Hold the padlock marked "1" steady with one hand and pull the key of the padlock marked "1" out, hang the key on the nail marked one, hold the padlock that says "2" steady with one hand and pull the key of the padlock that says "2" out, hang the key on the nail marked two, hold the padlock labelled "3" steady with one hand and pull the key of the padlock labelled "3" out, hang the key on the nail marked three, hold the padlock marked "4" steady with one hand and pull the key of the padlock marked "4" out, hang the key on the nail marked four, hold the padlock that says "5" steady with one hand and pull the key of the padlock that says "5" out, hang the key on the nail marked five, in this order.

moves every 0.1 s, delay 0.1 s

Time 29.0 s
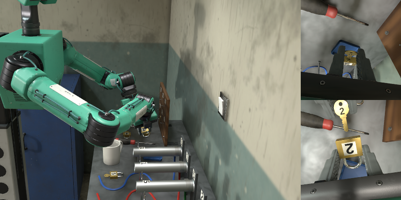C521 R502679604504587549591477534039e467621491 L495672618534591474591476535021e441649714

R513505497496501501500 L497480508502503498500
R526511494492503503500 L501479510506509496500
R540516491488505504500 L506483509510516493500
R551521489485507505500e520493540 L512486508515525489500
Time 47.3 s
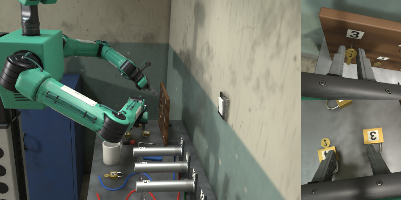C521 R492692640502583556600499498054e472633519 L516654672574567507511499401021e427611747

L501500499
L502500499
L503500499
L503499499
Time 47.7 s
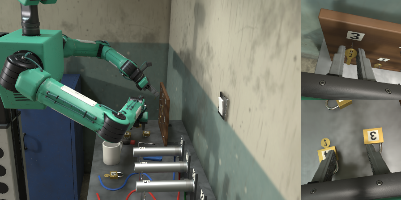C521 R492692640502583556600499498054e472633519 L517655672574567507511499401021e428611747

L502499499
L502499500
hold
hold
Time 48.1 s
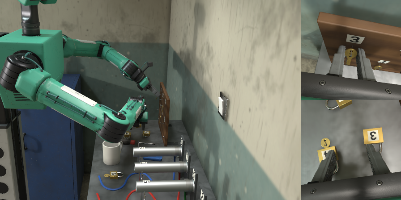C521 R492692640502583556600499498054e472633519 L519655672574567507511499401021e428612746

hold
L499499499500500500512
hold
hold
hold
